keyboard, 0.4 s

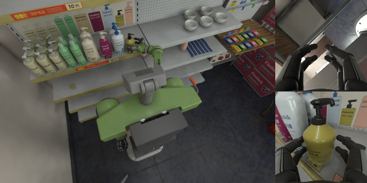R -57 772 867, -82 18 54, 55 1 84, 84, tips 18 -50 146, 18 50 147, -18 50 146, -18 -51 147. L -143 1411 97, 21 19 -96, 65 71 28, 20, tips 18 18 146, 18 -18 147, -18 -18 147, -18 18 147. Base. Camera 1863, 0 88 47, 100 0 0

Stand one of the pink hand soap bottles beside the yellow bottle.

R> d44 r4 s29 thumb 1 0 0 L> x1
